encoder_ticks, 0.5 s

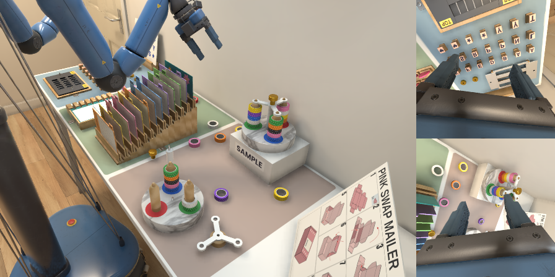R joints 18 13 130 -30 -114 123, 457 -440 1202, 23 -55 -80, 27 -76 60, 66. L joints 15 15 103 0 -113 -60, 512 332 1049, 9 2 -100, 70 71 8, 94. Torso joints 832. Base. Camera -365 -1034 1573, 66 48 -58, 59 -81 1
2248,2198,3522,1711,754,3449,66,2219,2218,3221,2047,763,1366,94,832,0,0,2048

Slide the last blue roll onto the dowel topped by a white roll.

2253,2197,3523,1715,755,3448,66,2216,2216,3226,2045,761,1368,94,832,40,122,2075
